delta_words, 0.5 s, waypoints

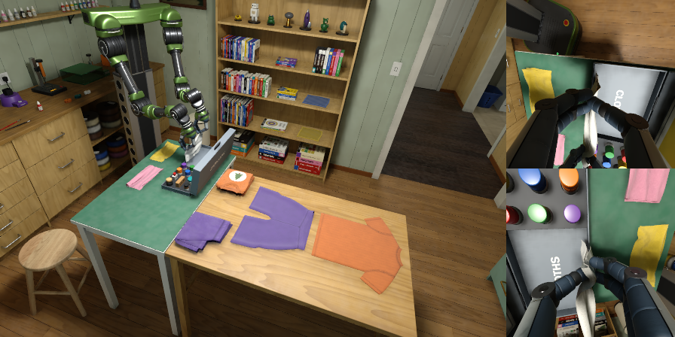R -340 977 1533, -16 99 6, -95 -17 26, 0, tips 0 -6 142, 12 7 144, -12 6 144. L -282 944 1684, -16 99 6, 93 17 -33, 0, tips 0 4 141, 12 -6 144, -12 -7 144. Base. Camera 1895, 3 58 81, 100 -6 0

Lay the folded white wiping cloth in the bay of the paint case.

R right 16 down 28 near 6 tipaway 0t500517490i500485493m500486493 L right 21 down 21 near 8 tipaway 0t500485491i500512494m500513494 B500501500
